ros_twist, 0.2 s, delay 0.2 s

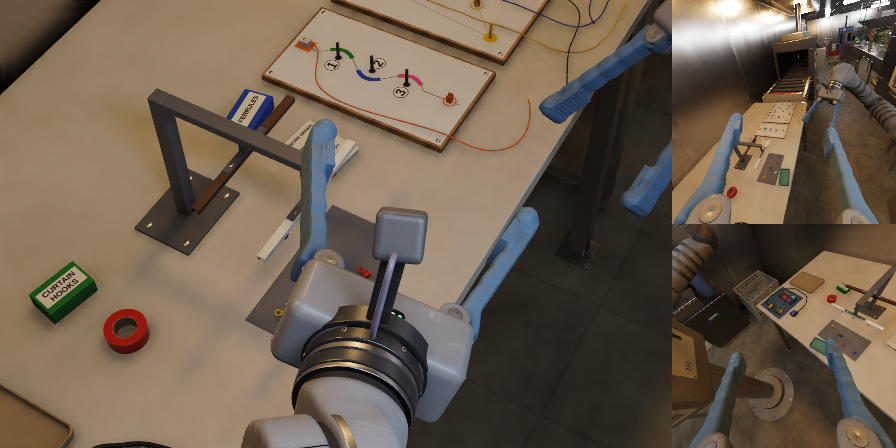R 372 -251 391, 25 73 -64, 90 -41 -11, 123. L 356 20 603, 47 -85 -25, -87 -39 -31, 124. Camera 80 360 1142, 44 -42 -79, -74 -68 -5

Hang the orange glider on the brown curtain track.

right_twist: {linear: {x: 0.143, y: -0.067, z: -0.155}, angular: {x: 0.20, y: -0.29, z: -0.22}}
right_gripper: {position: 0.043}
left_twist: {linear: {x: 0.000, y: 0.000, z: 0.000}, angular: {x: 0.00, y: 0.00, z: 0.00}}
left_gripper: {position: 0.124}
